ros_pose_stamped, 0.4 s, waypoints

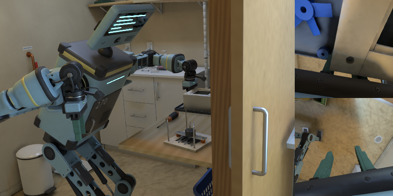R 290 -473 172, 0 0 -100, 39 -92 0, 50. L 387 506 23, -1 0 -100, -17 -99 0, 29. Base. Camera 913 -1279 542, -40 88 -26, 92 40 -7
right_pose: {position: {x: 0.2898, y: -0.4728, z: 0.1722}, orientation: {x: -0.980, y: -0.199, z: 0.000, w: 0.001}}
right_gripper: {position: 0.0504}
left_pose: {position: {x: 0.3870, y: 0.5065, z: 0.0225}, orientation: {x: -0.996, y: 0.085, z: 0.006, w: 0.000}}
left_gripper: {position: 0.0294}
base: {forward: 0.0000, left: 0.0000, turn_left: 0.000}

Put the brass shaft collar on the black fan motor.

left_pose: {position: {x: 0.3865, y: 0.5064, z: 0.0199}, orientation: {x: -0.996, y: 0.084, z: 0.006, w: 0.000}}
